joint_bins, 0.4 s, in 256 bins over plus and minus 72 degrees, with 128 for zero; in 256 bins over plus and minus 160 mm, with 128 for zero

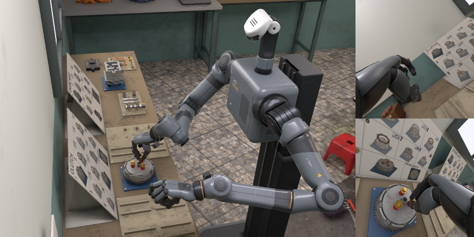R joints 30 20 -54 108 -4 -113 95, 517 -63 92, 4 -3 -100, 77 -64 5, 4, tips 15 36 123, 24 54 124, 6 58 125, -13 42 59. L joints -24 56 -3 129 -6 -19 57, 529 306 198, 64 -12 -75, -74 14 -66, 13, tips 17 -26 108, 26 -67 110, 6 -44 75, -13 -40 67. Torso joints 710. Base. Camera 731 1221 1154, -23 -80 -55, -97 25 4

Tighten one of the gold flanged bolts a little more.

128 128 128 127 128 129 128 9 123 111 134 129 136 132 128 139 133 128 128 127 128 128 128 128 128 128 128 35 128 128 128 128 128 128 128 128 128 128 128 128 128 128 128 128
